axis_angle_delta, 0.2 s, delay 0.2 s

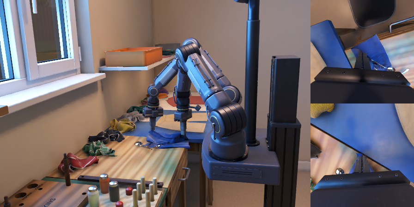R 496 -272 813, 8 0 -100, -81 -58 -6, 2. L 302 -197 821, 0 0 -100, 37 93 0, 2. Base. Camera 41 1355 1353, 25 -94 -23, -97 -25 -4

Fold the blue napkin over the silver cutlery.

right position: 0.3 -3.5 -2.1; rotation: 0.01 0.60 -0.80 5.2; gripper: 0.0
left position: 0.2 -3.4 -2.5; rotation: -0.85 -0.44 0.28 0.2; gripper: 0.0
base: 0.0 0.0 0.0
